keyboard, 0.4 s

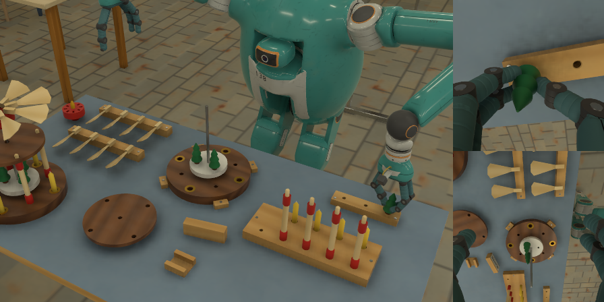R -287 569 1301, 4 100 -2, 49 0 87, 115, tips 0 -67 146, 12 65 146, -12 65 147. L 423 896 996, 5 100 -5, -71 7 70, 12, tips 0 14 144, 12 -15 146, -12 -15 146. Base. Camera 1709, 0 59 81, 100 0 0

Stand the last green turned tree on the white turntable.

L> a4 r21 w3 e1 x12 thumb 0 3 2 index 0 -2 1 middle 0 -3 2
